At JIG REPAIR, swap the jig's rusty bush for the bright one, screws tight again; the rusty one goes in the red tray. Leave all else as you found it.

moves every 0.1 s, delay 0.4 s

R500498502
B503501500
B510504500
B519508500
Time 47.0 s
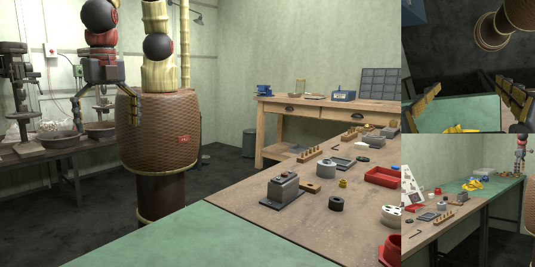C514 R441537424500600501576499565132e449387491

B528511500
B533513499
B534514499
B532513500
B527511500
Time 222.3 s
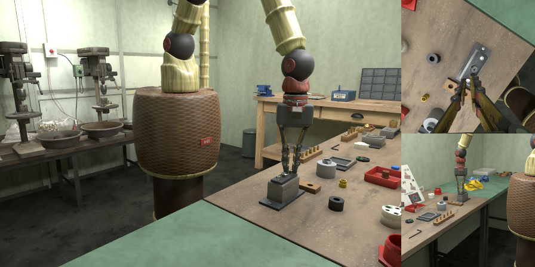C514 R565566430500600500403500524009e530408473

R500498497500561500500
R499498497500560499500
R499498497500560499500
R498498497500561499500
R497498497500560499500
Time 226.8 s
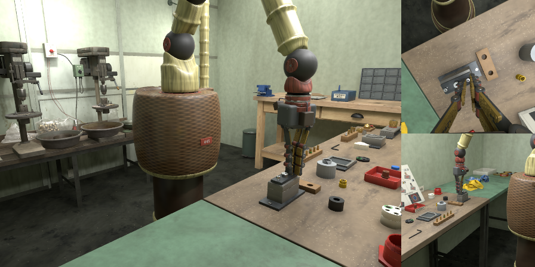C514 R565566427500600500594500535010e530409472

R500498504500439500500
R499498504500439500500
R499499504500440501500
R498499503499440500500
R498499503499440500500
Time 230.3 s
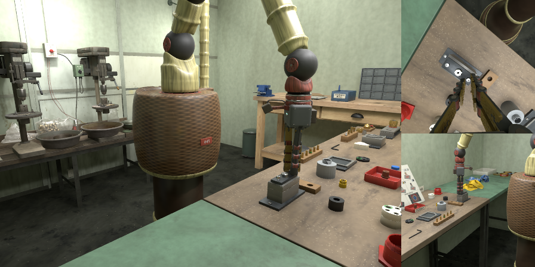C514 R566566428500600500500500600014e530409474

R496498501500451500500
R497498501500470500500
R498499501500489500500
hold
hold
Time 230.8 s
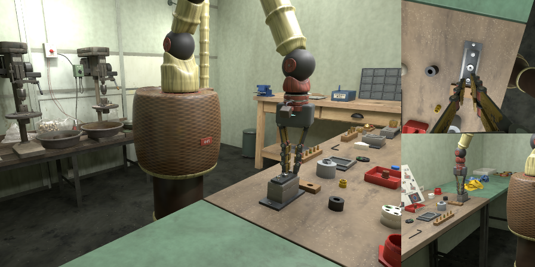C514 R566566430500600500412500547014e529409475

R499499501500500500497
hold
hold
R500499500500525500500
R502499499500550500500
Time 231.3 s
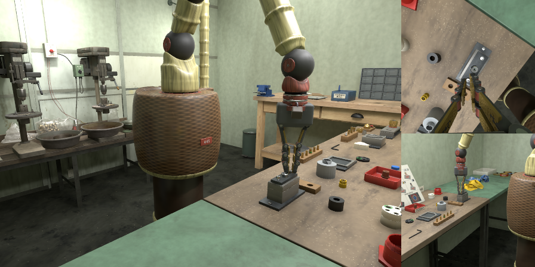C514 R565566430500600500402500522009e529409475

R502499499500560500500
R501498498500560499500
R501498497500560499500
R500498497500560499500
R499498497500560499500
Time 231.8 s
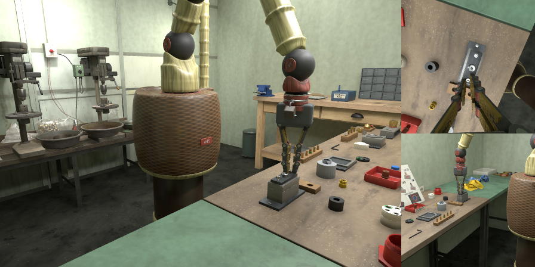C514 R566566429500600500416500554009e530409475

R499498497500561499500
R498498497500561499500
R497498497500559499500
R497498498500555499500
R497498498500548500505
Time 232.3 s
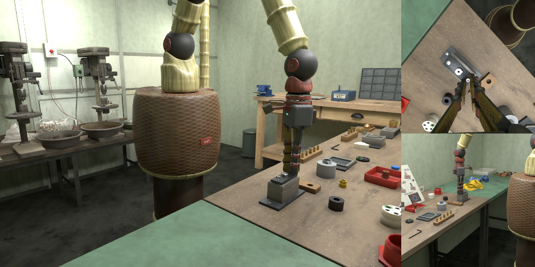C514 R566566428500600500511500599009e530410474

R498498499500530500500
R499498500500508500500
R500498500500478500500
R501498501499453500500
R501499503499441500500
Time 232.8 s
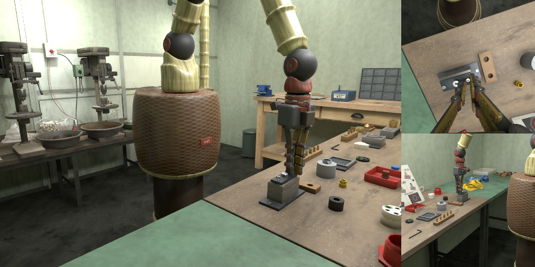C514 R565566427500600500591500542009e529410473

R501499504500440500500
R500498504500440500500
R499498504500439500500
R498498504500439500500
R498499504500440500500
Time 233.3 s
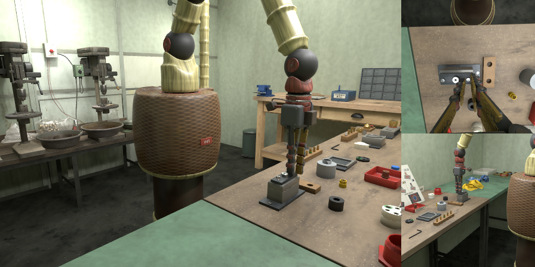C514 R566566427500600500553500585014e530410474

R498499503499440500500
R497499503499440500493
R496498503500445501500
R496498502500453501500
R498498500500470500500
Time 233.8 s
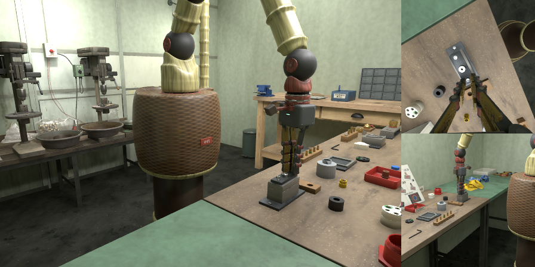C514 R566566429500600500457500590014e529409474

R499499500500492500500
R500499500500522500500
R501499499500547499496
R502499498500558499500
R501499498500560499500
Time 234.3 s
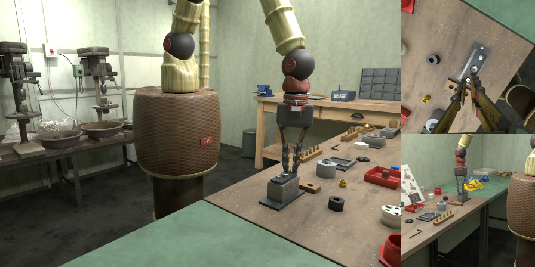C514 R565566430500600500403500523010e529409475

R501499497500560499500
R500499497500560499500
R499499497500561499500
R498498497500561499500
R498498497500560500500
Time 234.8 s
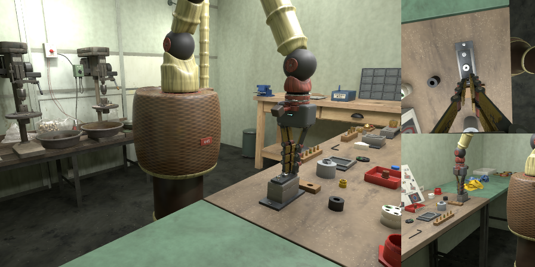C514 R566566429500600500457500590009e530410475

R497498497500559500500
R497498498500555499500
R497498499500548499510
R497498499500530500505
R498498500500508500500
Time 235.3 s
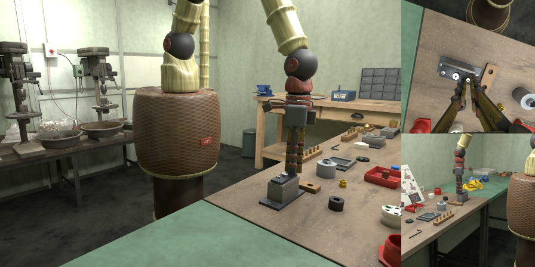C514 R566566427500600500553500585009e529410474

R500498501499478500500
R501498502499453500500
R501499503500441500500
R501499503500440500500
R501498503500440500500
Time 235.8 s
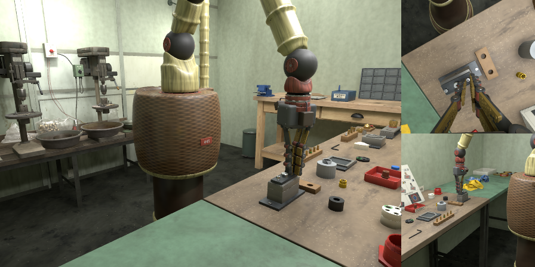C514 R565566427500600500594500534010e529410473

R500498503500439501500
R498498504499439500500
R498499504500440500500
R497498504500440500500
R497499503500440500493
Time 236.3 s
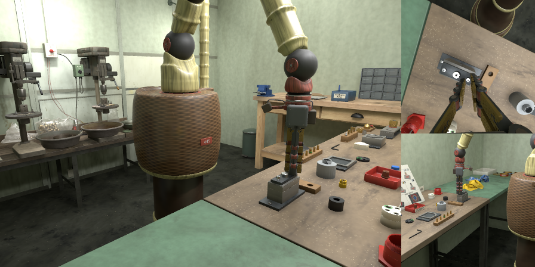C514 R566566428500600500523500597014e529410474

R496499502499444500500
R496499501499451500500
R497498501500470500500
hold
hold
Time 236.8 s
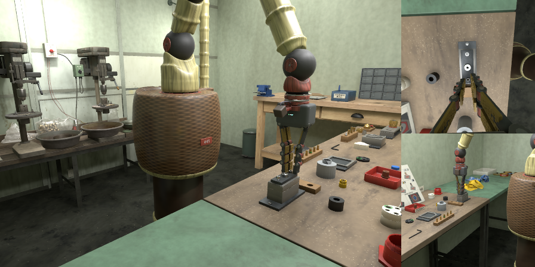C514 R566566429500600500416500555014e529409475

R499498501500500500496
hold
hold
R500498500500525500500
R502498499500550500500
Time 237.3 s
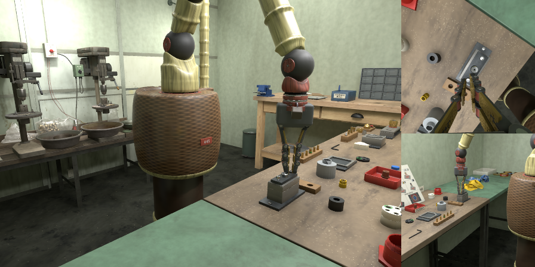C514 R565566430500600500402500522009e529409475

R502498499500559500500
R501498498500560499500
R501498498500560499500
R500498497500560499500
R500498497500560499500
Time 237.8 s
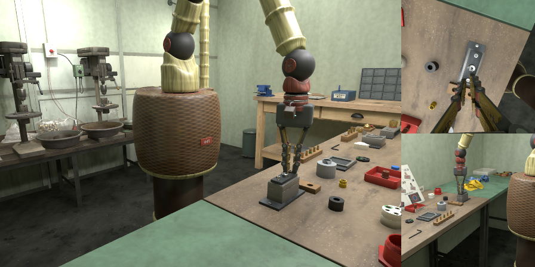C514 R566566429500600500422500563009e529410475

R499498497500561499500
R498498497500561499500
R497498497500560499500
R497498498500555500500
R497498498500547500510
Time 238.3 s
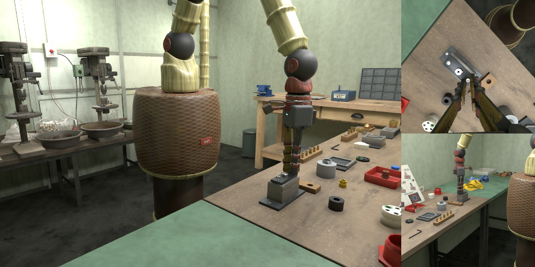C514 R566566428500600500511500599009e529410474

R498498499500529500505
R499498500500508500500
R500498500500478500500
R501497501499453500500
R501497503500442500500
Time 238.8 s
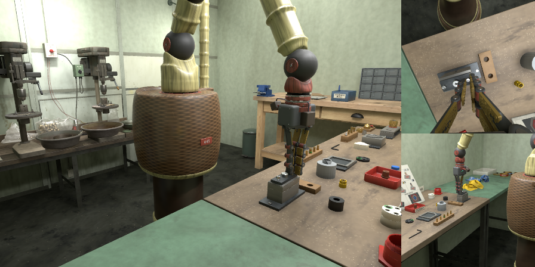C514 R565566427500600500593500537009e529411474

R500498504500440500500
R500499504500440500500
R500499504500440500500
R499499504500439500500
R498499504499439500500
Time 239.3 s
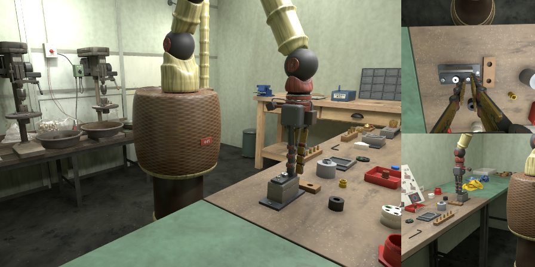C514 R566566427500600500553500585014e529410474

R497498504499440500500
R497498503500441500493
R496498502500445501500
R496499501500452500500
R497499501500470500500
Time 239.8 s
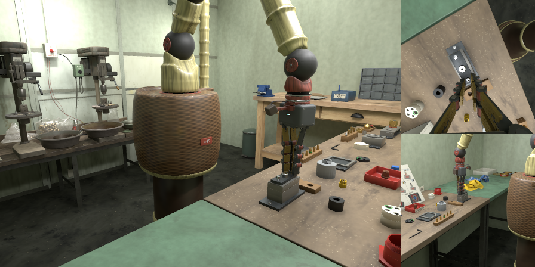C514 R566566429500600500457500590014e529410475

R498498501500492500500
R500498500500522500500
R501498499500547500500
R502498499500558499500
R501498498500560499497
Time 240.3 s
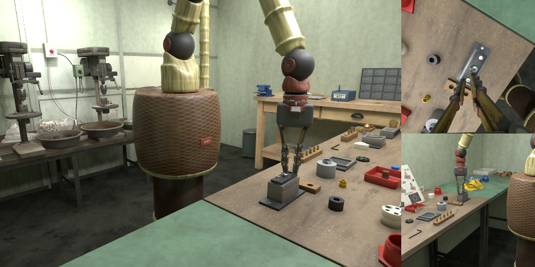C514 R565566430500600500403500524011e529409475

R501498497500561499497
R500498497500561500497
R499498497500560500500
R499498497500560499500
R498498497500561499500
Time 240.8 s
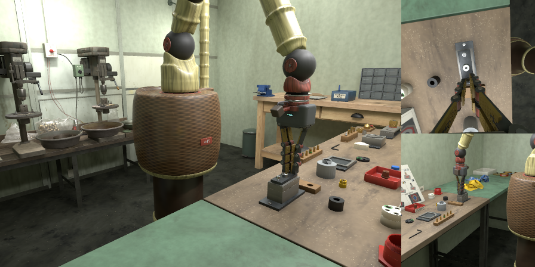C514 R566566429500600500457500590009e529410475

R497498497500560499500
R497498498500555499500
R497498498500547500505
R498498499500529500500
R499498500500508500500
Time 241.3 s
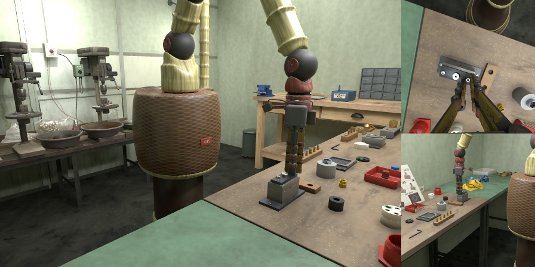C514 R566566427500600500553500585009e529410474

R500498500499478500500
R501498502499453500500
R501499504500442500500
R500498504500440500500
R500498503500440500500
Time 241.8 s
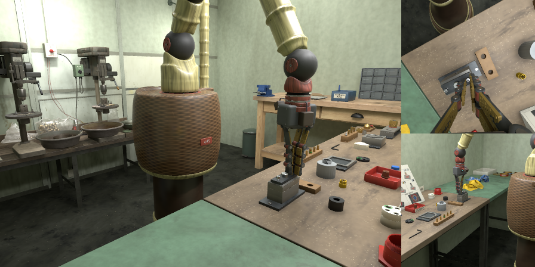C514 R565566427500600500594500535009e529411474

R499499504500439500500
R499499504500439500500
R498498504499440500500
R498498503499440500500
R497498503499440500493
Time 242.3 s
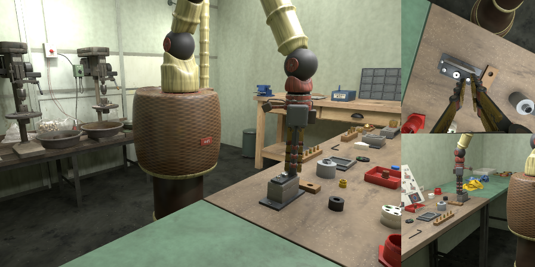C514 R566566428500600500523500597014e529410475

R497498502500444500500
R496498501500451501500
R497499500500470500500
R498498500500489500500
hold
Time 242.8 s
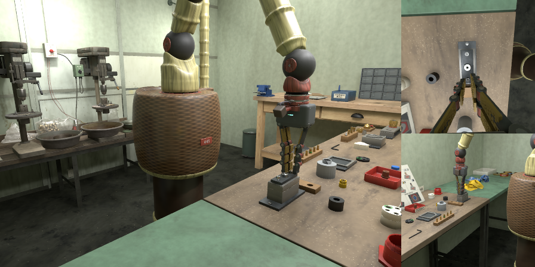C514 R566566430500600500423500563014e529410476

R499498500500500500496
hold
hold
R500498499499525500500
R501498499500550500500
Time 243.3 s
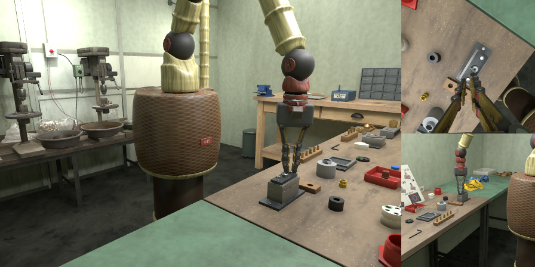C514 R565566430500600500402500521009e529409475

R502498498500560499500
R501498497500560499500
R500498497500560499500
R500498497500560499500
R499498497500561500500
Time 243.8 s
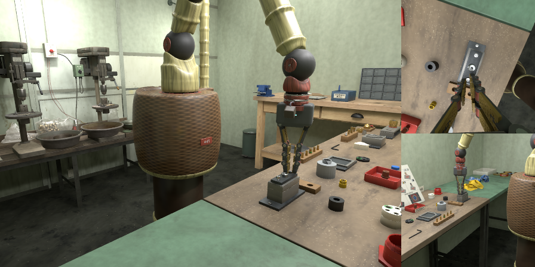C514 R566566430500600500416500554009e529410475

R498498497500561500500
R497498497500560500500
R497498497500559499500
R496498498500555499500
R496498499500548500510
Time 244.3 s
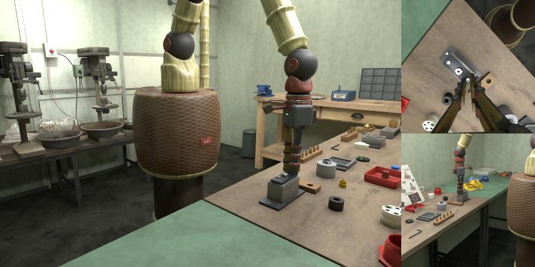C514 R566566428500600500522500598009e529410475

R497498500500530500505
R498498500500508500500
R500498501500478500500
R501499502499453500500
R502499503499441500500
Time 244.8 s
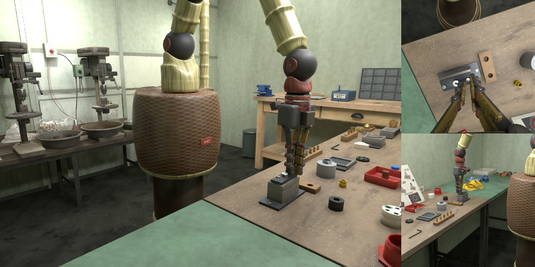C514 R565566427500600500593500537009e528410474

R501498503500440501500
R500498503500440501500
R499499504500440500500
R499499504500439500500
R498498504499439500500
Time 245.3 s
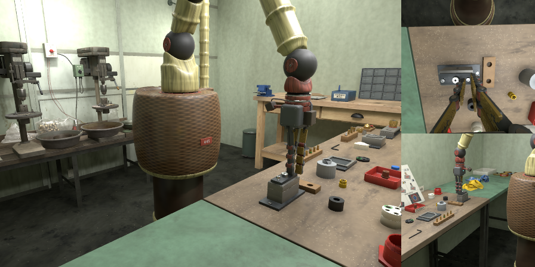C514 R566566427500600500562500578014e529410474

R497498504499440500500
R497498503500441500486
R497498502500443500500
R497498501500450500500
R497499501500469500500
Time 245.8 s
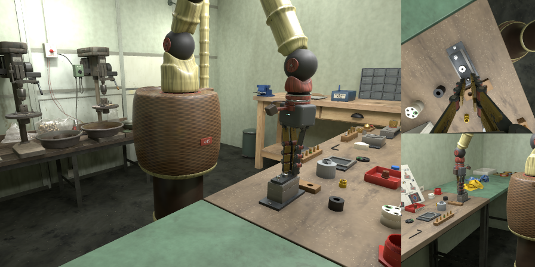C514 R566566429500600500457500590014e529410475

R498499500500491500500
R500499500500518500500
R501499499500539500500
R501499499500546500500
R501499499500542499500
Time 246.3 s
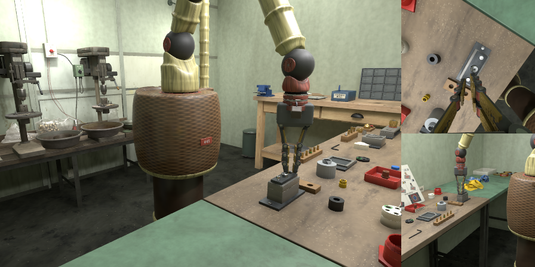C514 R565566430500600500402500522009e528409476

R500498499500526499500
hold
hold
hold
R500498499500519500500
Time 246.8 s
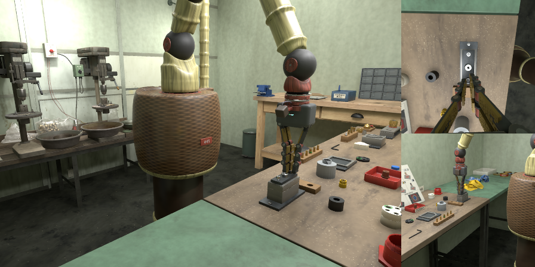C514 R566566429500600500435500576008e529410475

R500498498500538500500
R500498498500543500500
R500498498500537499500
R499498499500523499500
hold
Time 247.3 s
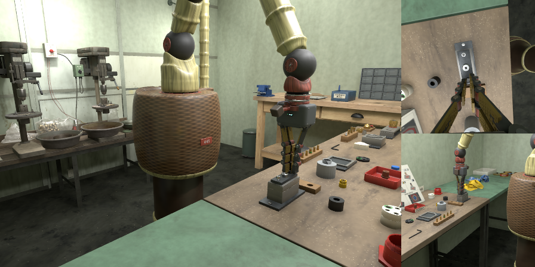C514 R566566429500600500446500584008e529410475

hold
Re507499495
hold
hold
R499498499500519500500
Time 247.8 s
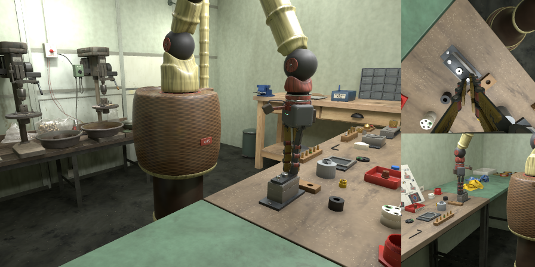C514 R566566428500600500495500600008e529410475

R499498498500538500500
R499498498500543500500
R499499498500538500500
R499499499499524500500
hold
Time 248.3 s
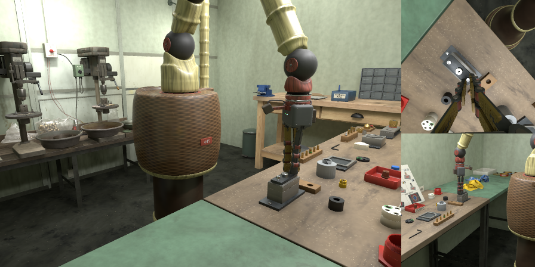C514 R566566428500600500505500600008e529410474

hold
R500499499500500499500
hold
hold
R500499498500519499500
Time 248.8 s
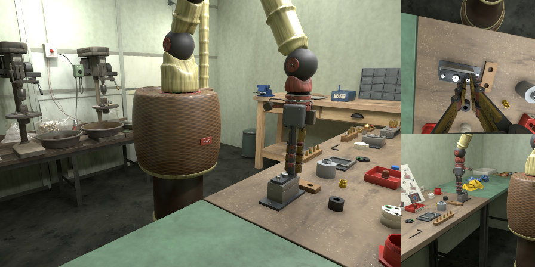C514 R566566428499600500555501584009e529410474

R499499498500537499500
R499499497499543499500
R499499497499538499500
R500498496499523499500
R501498496
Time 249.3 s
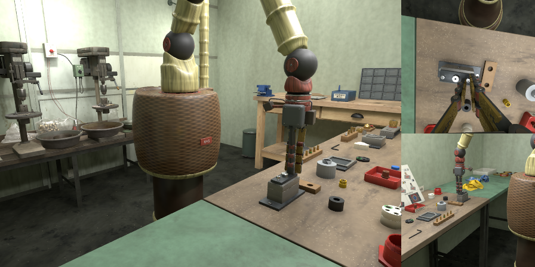C514 R565566428499600501569500572009e529410474

hold
hold
R501498497
R500498498499500499510
hold
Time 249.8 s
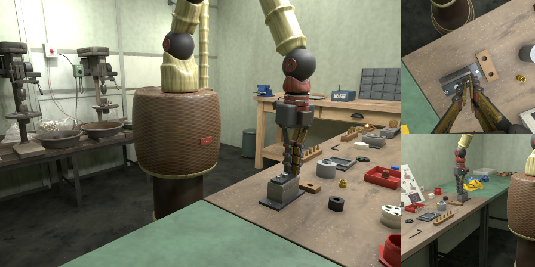C514 R565566428499600501594500535005e529410473

hold
hold
hold
R500499499
R498498502
R497490501
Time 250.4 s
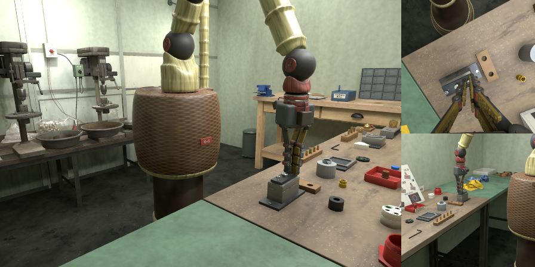C514 R564566428499600501594500535010e529410474

R496485499499501500500
R493487495500508500500
R489493491500517500500
R483497484500527500500
R479499480500533500500
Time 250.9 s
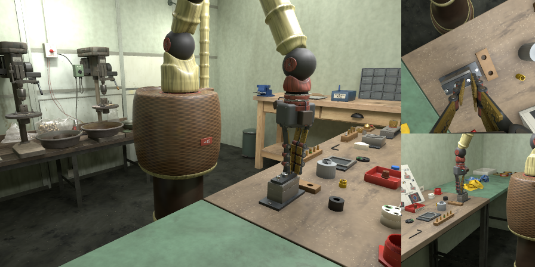C514 R565564427500600500594500535016e527408475

R478498480500534500500
R480498483500530500500
R486501489500521500500
R492504494500512500500
R497506498500505500500
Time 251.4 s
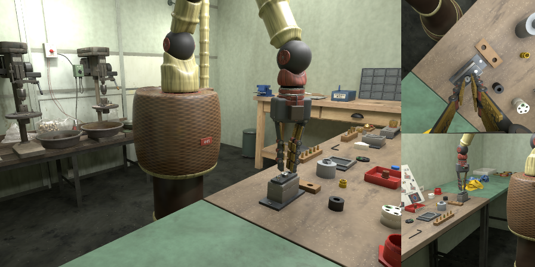C514 R558562421500600500600500499016e524407472

R499506500
R499506501499500500500
R499504501
R499502501
hold
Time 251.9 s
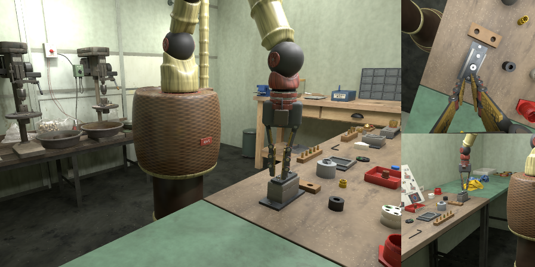C514 R552564415500600501594500466016e520409468

hold
hold
R500498502500500500491
hold
R500499502500501500500
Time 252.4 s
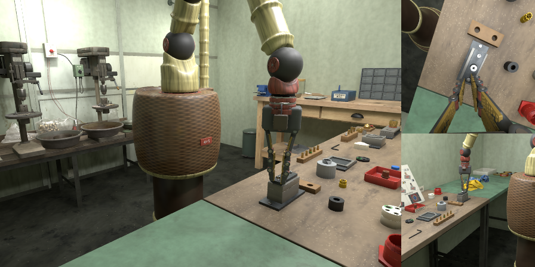C514 R552566415500600500594500466016e521411467

R499499501
R499499501500502500500
R499499501500507500500
R498499502500525500500
R497499502500543500500
R496499503500552499500
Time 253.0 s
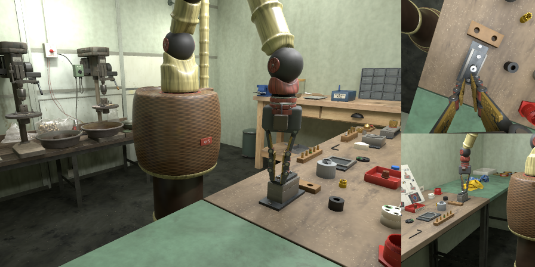C514 R552566415500600500594500465013e521411468

R497499504500555499497
R497498504500555500500
R498498504501555500500
R498498504501555500500
R499498504500554500500
